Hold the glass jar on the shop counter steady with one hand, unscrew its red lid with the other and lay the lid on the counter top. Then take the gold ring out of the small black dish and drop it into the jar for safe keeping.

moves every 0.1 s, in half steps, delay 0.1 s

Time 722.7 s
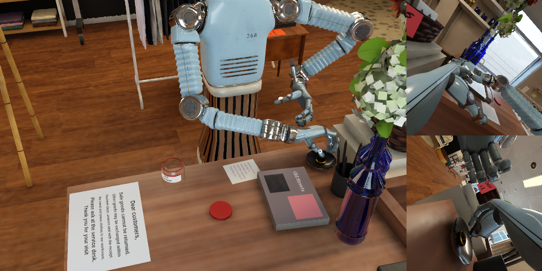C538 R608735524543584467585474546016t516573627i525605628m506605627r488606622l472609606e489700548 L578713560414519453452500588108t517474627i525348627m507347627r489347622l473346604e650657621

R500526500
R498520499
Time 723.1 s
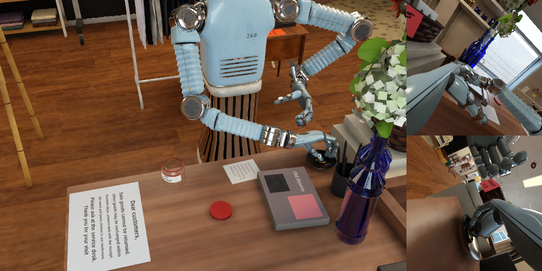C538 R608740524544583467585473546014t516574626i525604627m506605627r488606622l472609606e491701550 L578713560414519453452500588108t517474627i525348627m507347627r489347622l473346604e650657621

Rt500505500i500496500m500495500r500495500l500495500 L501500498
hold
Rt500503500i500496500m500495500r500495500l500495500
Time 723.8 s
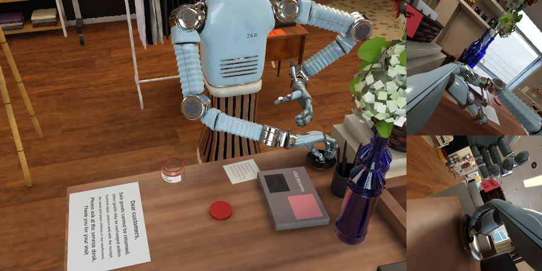C538 R608740524544584467585474546004t515577626i525598627m506597627r488598622l472601606e491701550 L578713560414519453452500588108t517474627i525348627m507347627r489347622l473346604e650657621

Rt501505499i500496500
hold
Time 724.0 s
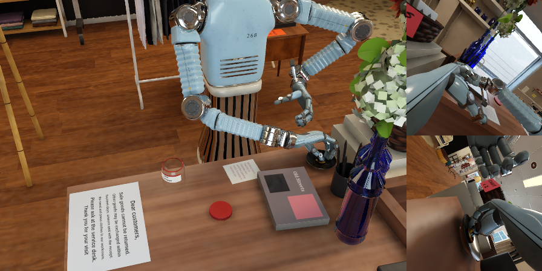C538 R608740524544584467585473546002t516576626i525596627m506595627r488595622l472598607e491701550 L578713560414519453452500588108t517474627i525348627m507347627r489347622l473346604e650657621

Rt501501500i500501500r500496500l500495500
Rt501502499i499498499m500499499
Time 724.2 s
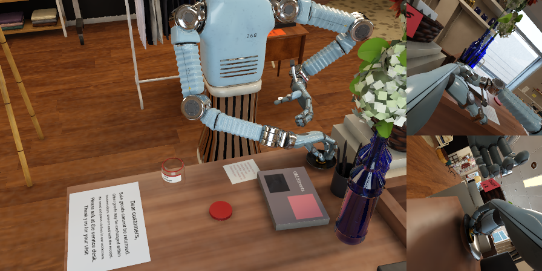C538 R608740524544584467585474546000t516579626i525595627m506594627r488594622l472597607e491701550 L578713560414519453452500588108t517474627i525348627m507347627r489347622l473346604e650657621

Rt501506497i499495498m500497499
R499496502t501508497i499494498
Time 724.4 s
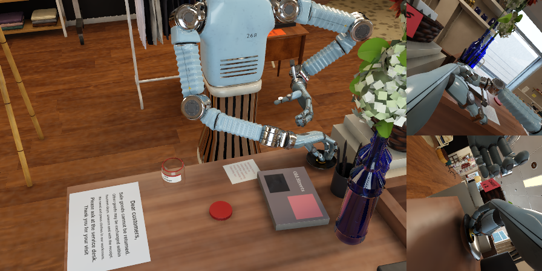C538 R608740524544584467585474546000t516579626i524595627m506593627r488591622l472593607e491701550 L578713560414519453452500588108t517474627i525348627m507347627r489347622l473346604e650657621

R499478502
R500456500t501505498i499496499
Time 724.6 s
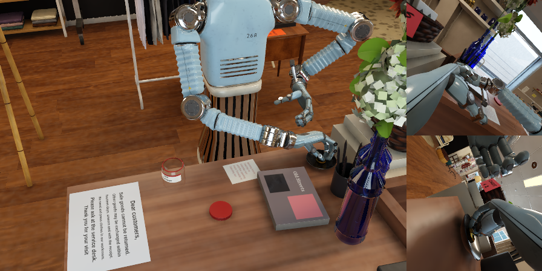C538 R608739524543584467585474546000t516580625i525594627m506593627r488591622l472593607e490701550 L578713560414519453452500588108t517474627i525348627m507347627r489347622l473346604e650657621

R500444500t501503498i499497499m500498499
R500454500t501503499
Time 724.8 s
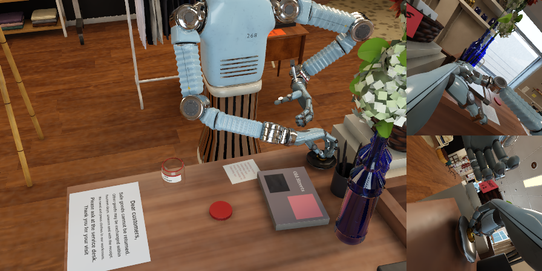C538 R608736524543584467585474546000t516580625i525594627m506593627r488591622l472593607e490700549 L578713560414519453452500588108t517474627i525348627m507347627r489347622l473346604e650657621

R500478500
hold
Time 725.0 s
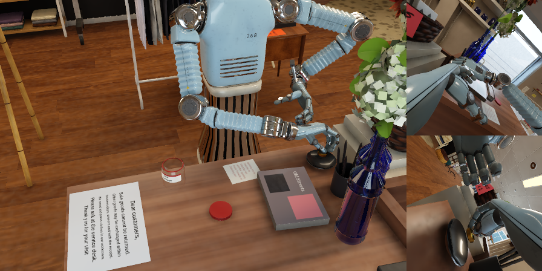C538 R608730524543584467585474546000t516580625i524594627m507593627r488591622l472593607e489699547 L578713560414519453452500588108t517474627i525348627m507347627r489347622l473346604e650657621

R500500500498500499500
hold
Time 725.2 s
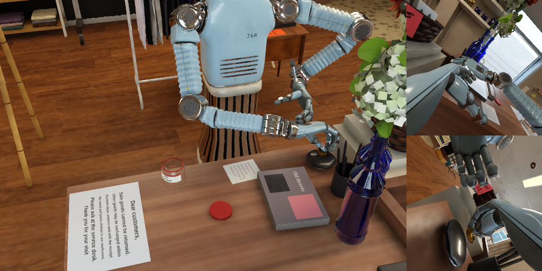C538 R608730524543584467585474546000t516580626i524594627m507593627r488591622l472593607e489699547 L578713560414519453452500588108t517474627i525348627m507347627r489347622l473346604e650657621

Rt501506498i500494499m500496499
R486496499
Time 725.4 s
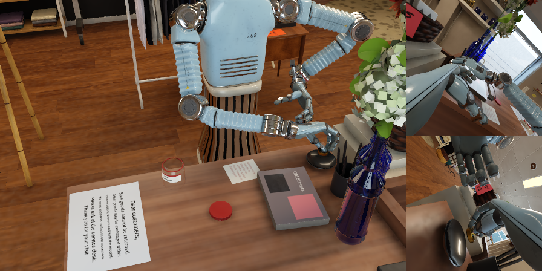C538 R608730524543583466585474546000t516580626i524594627m507593627r488591622l472593607e489699547 L578713560414519453452500588108t517474627i525348627m507347627r489347622l473346604e650657621

R460492493
R434488487503504499500
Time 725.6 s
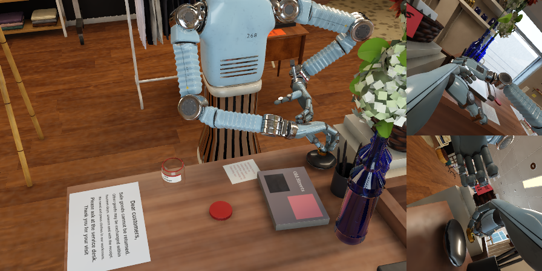C538 R606729524543583466585474546000t516580626i525593627m507593627r488591622l472593607e485699547 L578713560414519453452500588108t517474627i525348627m507347627r489347622l473346604e650657621

R416486484503508497500t501507497i498494498m499495498
R405484484504508495500t501508497
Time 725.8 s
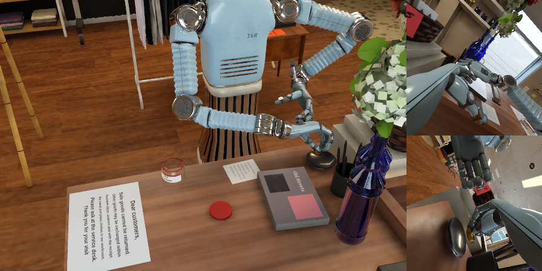C538 R598728522543584466586473544000t516580626i525593627m507593627r488591622l472593607e476700548 L578713560414519453452500588108t517474627i525348627m507347627r489347622l473346604e650657621

R400482482504510495500t501509497i498493498
R398482481504512495500
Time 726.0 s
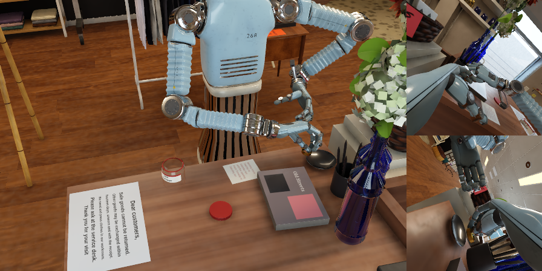C538 R587726520544583466587471540000t516580626i525593627m506593627r488591622l472593607e466700551 L578713560414519453453500588108t517474627i525348627m507347627r489347622l473346604e650657620

R398482481504512495500m500495498
R398482481505512493500t502509496
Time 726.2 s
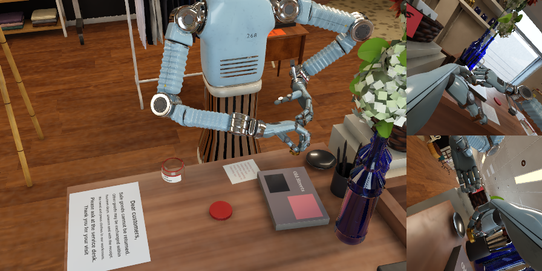C538 R575724518544583465588469536000t516581626i525593628m506593627r488591622l472593607e456699554 L578713560414519453453500588108t517474627i525348627m507347627r489347622l473346604e650657620

R398482481505512493500
R398484481505514493500
